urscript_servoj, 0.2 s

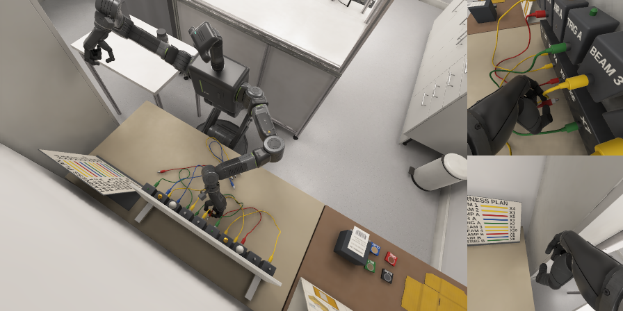R joints 155 60 -87 97 -88 111 -107, 425 -335 402, 16 23 -96, 82 -57 0, 13, tips 17 27 106, 17 66 108, 6 44 74, -10 40 66, -21 39 59. L joints 111 47 -106 88 -119 84 -30, 650 345 44, 51 -15 -84, 5 -98 21, 2, tips 18 -34 107, 19 -56 109, 6 -45 63, -10 -43 56, -22 -42 51. Torso joints 173. Base. Camera 819 459 1105, -42 -15 -89, -51 86 9
servoj([2.7043, 1.0462, -1.5170, 1.6941, -1.5318, 1.9399, -1.8668]) # right
rq_move(221) # right
set_thumb([0.017, 0.027, 0.106]) # right
set_index([0.017, 0.066, 0.108]) # right
set_middle([0.006, 0.044, 0.074]) # right
set_ring([-0.010, 0.040, 0.066]) # right
set_little([-0.021, 0.039, 0.059]) # right
servoj([1.9381, 0.8117, -1.8480, 1.5324, -2.0847, 1.4667, -0.5165]) # left
rq_move(251) # left
set_thumb([0.018, -0.034, 0.107]) # left
set_index([0.019, -0.056, 0.109]) # left
set_middle([0.006, -0.045, 0.063]) # left
set_ring([-0.010, -0.043, 0.056]) # left
set_little([-0.022, -0.042, 0.051]) # left
set_torso([0.173])
set_base([0.000, 0.000, 0.0000])

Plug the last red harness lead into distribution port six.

rq_move(222) # right
servoj([1.9249, 0.7817, -1.8444, 1.4771, -2.0880, 1.4442, -0.5350]) # left
rq_move(254) # left
set_thumb([0.020, -0.054, 0.095]) # left
set_index([0.022, -0.037, 0.095]) # left
set_middle([0.006, -0.044, 0.063]) # left
set_base([0.000, 0.000, -0.0005])
